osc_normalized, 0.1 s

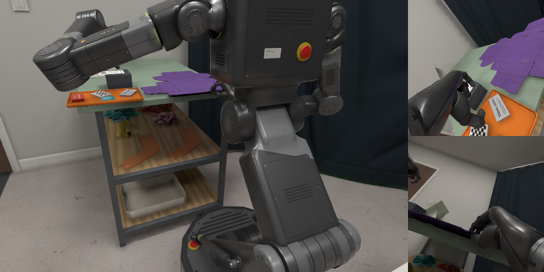R 400 -26 837, 88 40 -27, 32 -5 95, 0, tips 13 39 124, 24 50 124, 6 52 125, -10 43 56, -22 42 51. L 477 366 962, 23 -13 -96, -83 48 -27, 40, tips 15 -9 116, 15 -84 117, 6 -43 74, -10 -40 66, -21 -39 60. Base. Camera -611 444 1148, 83 -35 -44, -38 -93 2

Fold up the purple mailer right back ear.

[0.000, 0.000, 0.000, 0.000, 0.000, 0.000, 1.00, 0.000, 0.000, 0.000, 0.000, 0.000, 0.000, 0.000, 0.000, 0.000, 0.000, 0.000, 0.000, 0.000, 0.000, 0.000, 0.000, 0.000, 0.000, 0.000, 0.000, 0.000, 0.17, 0.000, 0.000, 0.000, 0.000, -0.007, 0.003, 0.000, 0.000, 0.000, 0.000, 0.000, 0.000, 0.000, 0.000, 0.000, 0.000, 0.000, 0.000]
